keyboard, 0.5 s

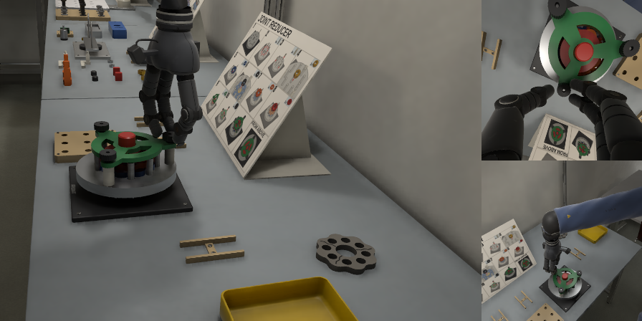R -98 331 854, 0 100 0, -64 0 76, 27, tips 0 -25 176, 15 24 178, -15 24 179. Base. Camera 450, 3 41 91, 100 -8 0

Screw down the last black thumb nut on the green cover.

> d1 w3 q53 x1
